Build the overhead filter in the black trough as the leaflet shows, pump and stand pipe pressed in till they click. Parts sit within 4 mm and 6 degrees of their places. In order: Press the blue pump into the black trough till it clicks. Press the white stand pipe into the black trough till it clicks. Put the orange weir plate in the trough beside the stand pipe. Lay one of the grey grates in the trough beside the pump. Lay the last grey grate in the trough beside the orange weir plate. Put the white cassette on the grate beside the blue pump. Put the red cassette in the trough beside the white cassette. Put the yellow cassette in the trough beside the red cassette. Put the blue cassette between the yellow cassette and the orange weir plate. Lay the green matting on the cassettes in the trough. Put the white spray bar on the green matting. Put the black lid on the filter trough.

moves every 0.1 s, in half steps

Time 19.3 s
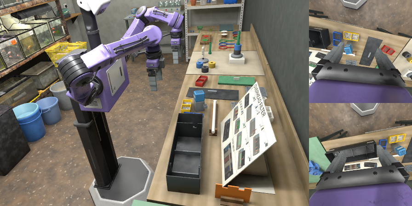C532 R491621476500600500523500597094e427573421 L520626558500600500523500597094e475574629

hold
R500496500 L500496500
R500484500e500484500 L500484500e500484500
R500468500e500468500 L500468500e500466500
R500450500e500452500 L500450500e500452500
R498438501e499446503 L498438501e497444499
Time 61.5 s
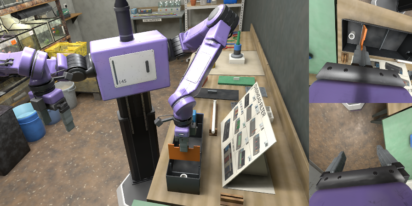C532 R411608394500600500591500459094e344568443 L514659409500600500520500598003e556554461

L500500500
hold
hold
hold
L502502499500500506500
L504502499501500510500
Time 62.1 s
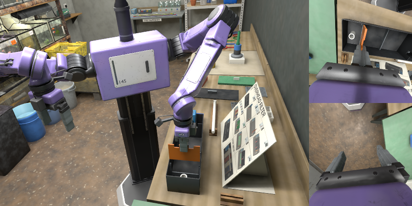C532 R411609394500600500591500459094e344568443 L513659409499600500521500598003e557554461

L504504499503498514500
L506504498503500514500
L503512497501500510500
L502520499500500506500
L504520499
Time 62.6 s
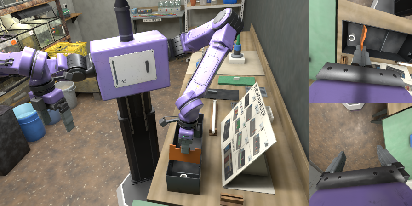C532 R411608394500600500591500459094e344568443 L514661409491600502520500598003e562558462

L506516498500500500500
L504514499498500494500
L500516500498500488500e481498488
L494522502497500486500
L494530502497500486500
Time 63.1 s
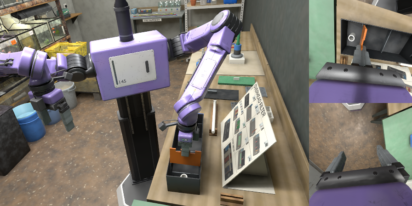C532 R411609394500600500591500459094e344568443 L514665409496600501520500598003e559559459

L494540502
L496550501
L498560501
L500566500e488538472
L500564500e491540475
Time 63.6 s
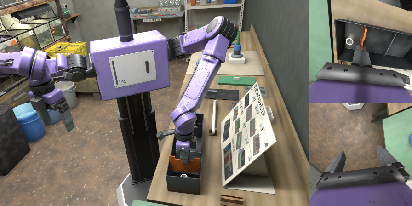C532 R411608394500600500591500459094e344568443 L514677409499600500520500598003e554563454

L500558500e493536479
L500544500e492528484
L498530501e493520487
L498516501
hold
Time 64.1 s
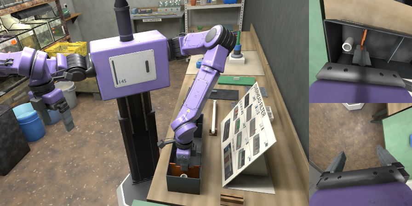C532 R411608394500600500591500459094e344568443 L513686409499600500520500598003e553569450

hold
hold
hold
L500504500500500500513
hold
hold
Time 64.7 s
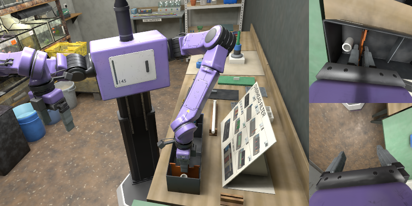C532 R411609394500600500591500459094e344568443 L513686409499600500520500598016e553569450

hold
L501492502
L501478502
L500460500
L502442499
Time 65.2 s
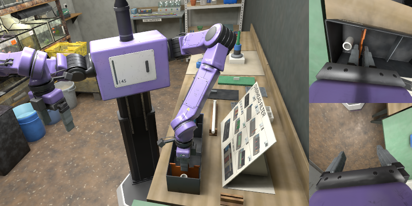C532 R411608394500600500591500459094e344568443 L514683409499600500520500598016e553567451

L500436500e516464526
L500438500
L500456500
L500474500
hold
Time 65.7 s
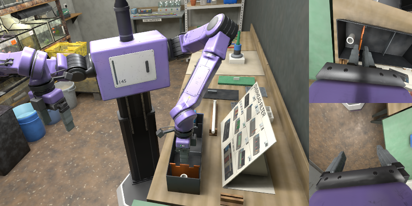C532 R411608394500600500591500459094e344568443 L514672409499600500520501598016e555560456

L500498500
hold
hold
B500500503
B500500511
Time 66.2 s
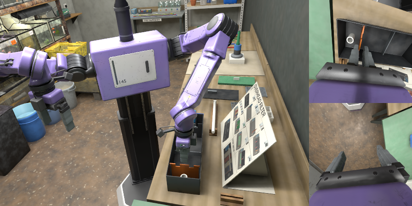C532 R411609394500600500591500459094e345568443 L514672409499600500520500598016e555560456

B500500524
B500500537
R506500500 L504500501 B500500549
B500500558
B500500566
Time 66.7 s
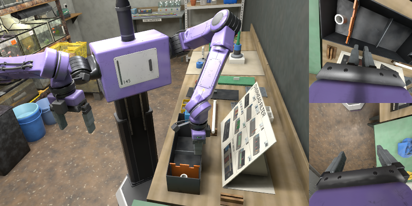C532 R432609388500600500597500475094e356568427 L530672420499600500503500600016e562560470

L501500502 B500500572
R500498500 L501500502 B500500577
B500500579
B500500578
B500500576
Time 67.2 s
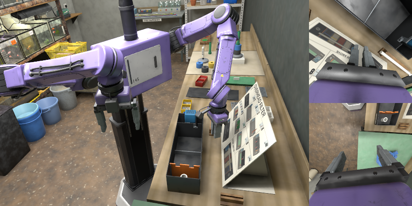C532 R468608385500600500600500503094e383568402 L553672444499600500475500597016e570560501

R501500502 B500500572
B500500565
R498500501 B500500557
B500500547
B500500536
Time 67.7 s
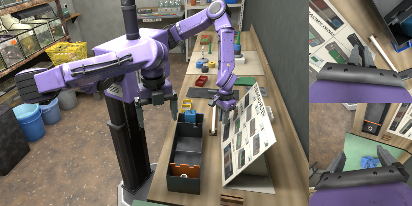C532 R495608391500600500597500524094e410568388 L566672466500600499455500589016e569560527

R497500499 L497500499 B500500523
B500500511
R495500498 L497500497
hold
hold
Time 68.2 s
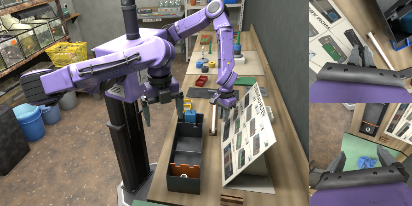C532 R498609391500600500596500527094e415568386 L567672469500600499452500588016e568560531

hold
hold
L501486504
L505470509
L511454532500494500500
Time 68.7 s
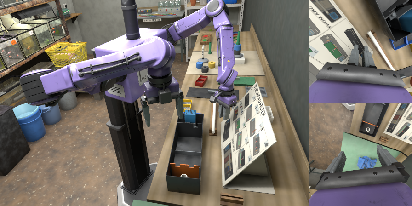C532 R498609391500600500596500527094e415568386 L567669470500600499452500588016e568559532

L521450560500488500503e498464571
L532458590500482500500e499468594
L543472610503480501500e501476606
L548484619503478501500e498486609
L554490621503476501504e495492610
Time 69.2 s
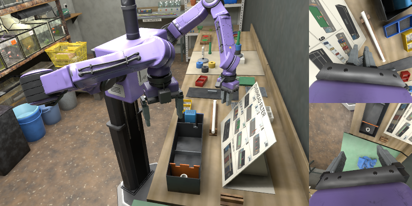C532 R498608392500600500596500527094e415568386 L575661490500600499441500581023e568552552

L557496620502476499500e490500610
L561498618502476499500e487506607
L564504615502476499500e484514599
L570506613500476500504e482518593
L574510612502476499500e483524583
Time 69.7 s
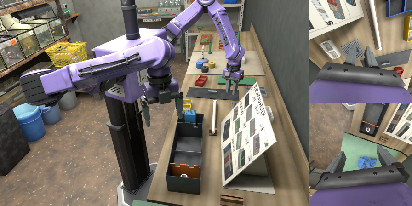C532 R498608392500600500596500527094e415568386 L589661515500600499427500569027e565554575

L579512608502476499500e484526574
L582516607502476499500e486530562
L585520603502476499504e491534552
L587524601502476499500e497536539
L590526598502476499500e502538529
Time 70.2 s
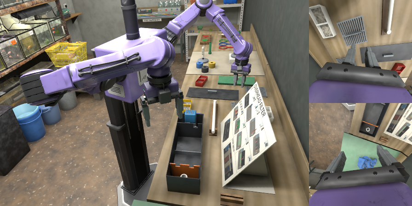C532 R498608391500600500596500527094e415568386 L606665537500600499416500554031e562561589

L593530594502474499500e509540518
L596532591502476499503e514544510
L598534586502476499500e522544496
L602538583502476499500e529548486
L603540580502476499500e533550473
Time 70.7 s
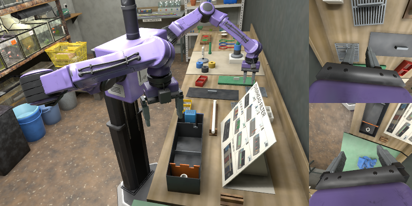C532 R498608392500600500596500527094e415568386 L627672556499600499408499538034e565571591

L603542576501478497500e540556463
L599542569501480497500e540558452
L591542559501482497500e539562444
L568536542501486497500e530556453
L543526525
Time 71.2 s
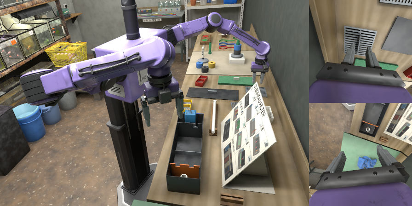C532 R498608391500600500596500527094e415568386 L646681569499600500403499525034e573583581

L520514510
L508506504
hold
hold
hold
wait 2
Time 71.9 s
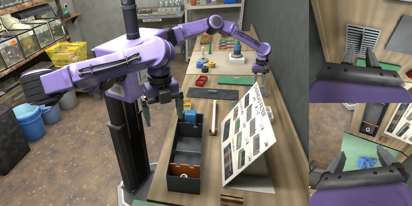C532 R498608391500600500596500527094e415568386 L647682570500600500403500525034e575586579

L500500500
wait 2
L499514503500498500500
L496528508
L495550510
L495562510
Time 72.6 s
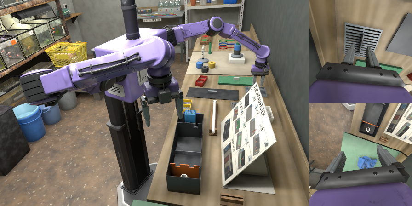C532 R498608391500600500596500527094e415568386 L647688571500600500403500524034e575589578

L498562507
L499550503
L500530500
hold
hold
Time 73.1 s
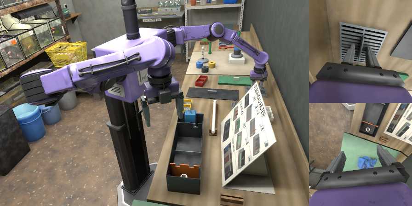C532 R498609391500600500596500527094e415568386 L647696571500600500403500524034e576595575

hold
L500498500500500500466
hold
L500500500
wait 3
L500486500
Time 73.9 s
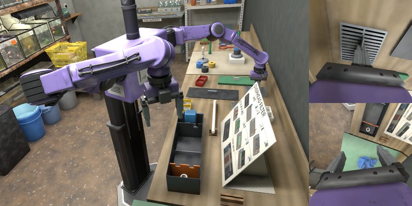C532 R498608391500600500596500527094e415568386 L647696571500600500403500524003e576595575

L499468498
L491436493500502500500
L479412484500506500500e480428545
L458404464500514500500e469416556
L438408446500522500500e461420558
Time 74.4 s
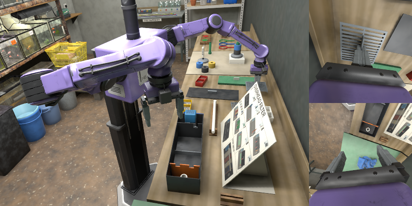C532 R498609392500600500596500527094e415568386 L644683569501600500404501527003e573584582

L422418430501526502500e457428553
L416426424501530502500
L412432421501530502500
L410434419501532502500
L409438418499532503500e469454520
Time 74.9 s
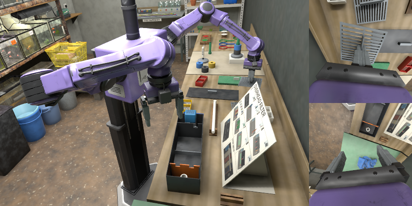C532 R498608392500600500596500527094e415568386 L626667553501600500412501547003e564569591

L407440418501532502500e472458512
L407444418501532502500e477462506
L407448416501532502500e480460497
L404452415499534503500e485460488
L404456415499534503500e489460481
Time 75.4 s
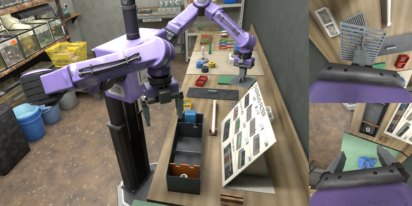C532 R498609392500600500596500527094e415568386 L607655535501600500426500567003e559560592

L403460413501534502500e493462475
L401464412500534500500e497464467
L400470410500536500500e500466460
L400474410498536501500e504466452
L400478410499536503500e507466442
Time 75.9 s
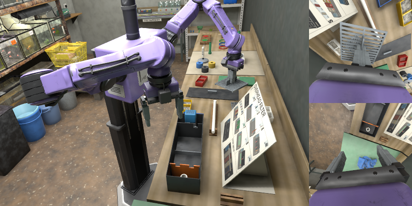C532 R498609392500600500596500527094e415568386 L586647516501600500446500584003e558552584

L398484411499534503500e509468431
L398488409501536502500e511470422
L398494409499536503500e510474414
L397498407499536503500e507478406
L397504407498536501500e504482399
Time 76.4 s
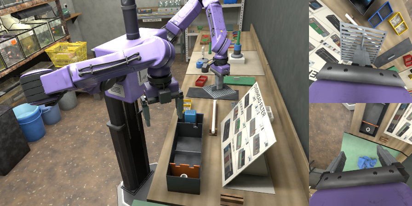C532 R498609391500600500596500527094e415568386 L564645496500600501469500595003e560545567

L397510407498536501500e502488391
L398514409498536501500e500494387
L398518409499536503500e495500383
L398524409499536503500e490508381
L400528408499534503500e484516378
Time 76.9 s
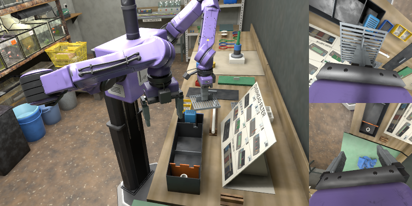C532 R498608391500600500596500527094e415568386 L543648477501600501496499600003e559543542

L400534410499534503500e479524380
L404546415499532503500e475534382
L414560424499530503500e473544389
L439576447498522501500e480548407
L467582472e490548429
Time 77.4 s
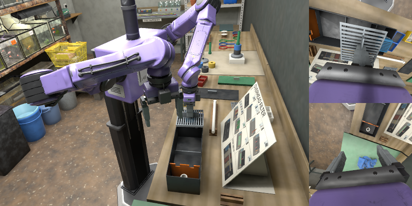C532 R498609391500600500596500527094e415568386 L525658460501600501518499598003e554550518

L486572490
L495550498
L497526499
hold
hold
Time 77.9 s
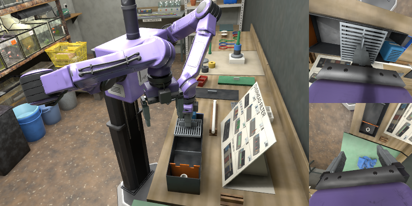C532 R498609391500600500596500527094e415568386 L523669458500600500520500598003e553556511

hold
hold
hold
hold
L499502496500500506500
L499502492501500510500
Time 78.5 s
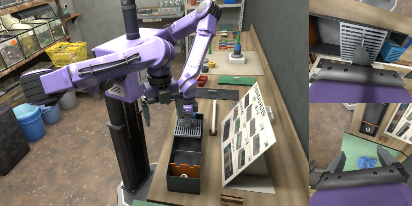C532 R498608391500600500596500527094e415568386 L523669458499600500520500598003e554556511

L500504489503500514500
L502506489503500514500
L502514493501500510500
L501520496
L504520499
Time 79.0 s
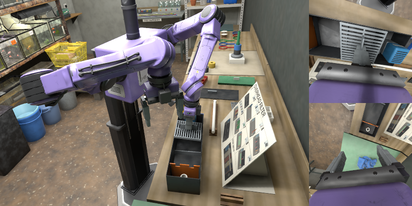C532 R498609391500600500596500527094e415568386 L523672456491600502520500598003e558561512

L508516497
L508516497497500492500
L504522501497500486500
L501532502497500484500e470498470
L499542503498500488500e477510470
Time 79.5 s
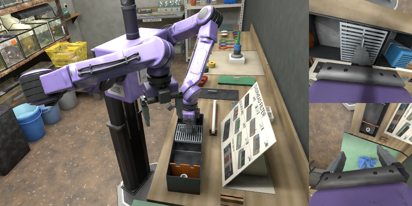C532 R497608392500600500596500527094e415568386 L524677456498600500520500598003e555562508

L499554504e486524471
L499564509e490532472
L501566508e493538473
L499562504e493540475
L500552500e495536479
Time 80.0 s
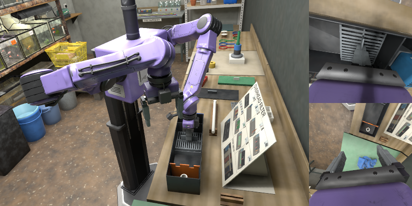C532 R498608391500600500596500527094e415568386 L524690457499600500520500598003e553569502

L499540498
L499530498
L499522498
L500512500
hold
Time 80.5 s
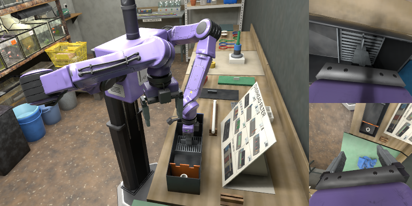C532 R497608392500600500596500527094e415568386 L523695457500600500520500598003e552573499

hold
hold
L500504500500500500517
hold
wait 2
L501498502
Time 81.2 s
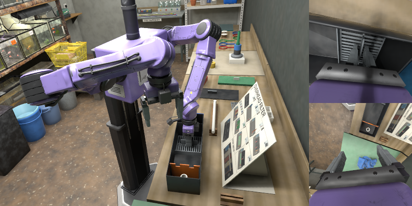C532 R498609391500600500596500527094e415568386 L523696457500600500520500598020e551573499

L499486503
L501472502
L500450500
L502432499e510458528
L500406500e513442542
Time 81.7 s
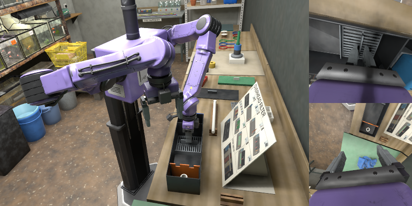C532 R498609391500600500596500527094e415568386 L523688457500600500520500598020e552568501

L503386503e515434554
L521382518e524430572
L545392537500500500503e532436590
L574422559e543452604
L594450575e548470612
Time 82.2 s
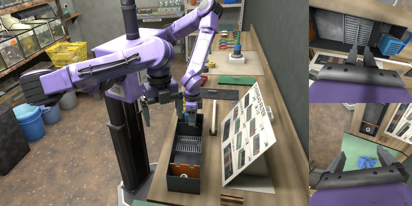C532 R497609391500600500596500527094e415568386 L530665462500600499520501598023e558554518

L606472583503498501500e549484614
L612484588503498501504e544494618
L612490588e538502618
L610496588502498499500e533512618
L611500590e526518614
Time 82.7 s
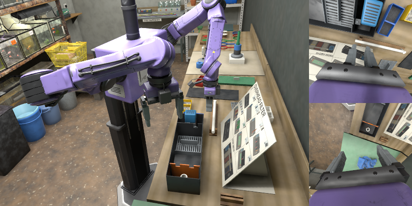C532 R498609391500600500596500527094e415568386 L553661480499600499519501598027e567553544

L612506590502498499504e520522610
L612512590e514528605
L612518588e509534599
L612522588501498497500e506538589
L610528588502498499503e503542582
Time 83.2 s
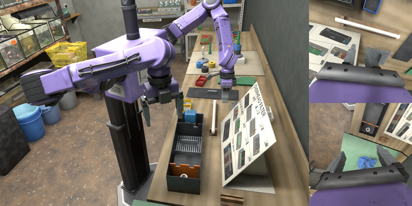C532 R498609391500600500596500527094e415568386 L577663499499600499518501598031e570559567

L610532588e502544571
L610538588502498499500e501546561
L609544586e501546551
L604548584e503546537
L595556577e506546523
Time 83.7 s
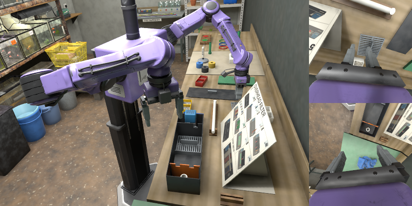C532 R498608392500600500596500527094e415568386 L600671517499600499517501599034e570569580

L581562567e510542509
L554560545e512536498
L528548524
L509530507
hold
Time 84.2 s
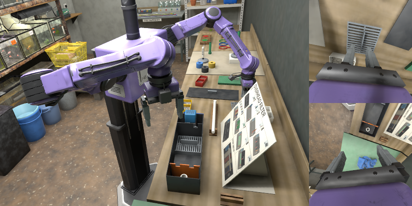C532 R498608392500600500596500527094e415568386 L611682526499600500517500599034e572576580

hold
hold
L500500500500498500500
hold
hold
L500500500
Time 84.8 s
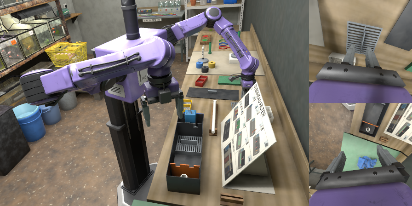C532 R498609391500600500596500527094e415568386 L611682526499600500516500599034e573576580

hold
hold
L499514504
L498528507
L499550509
L499562509499500498500
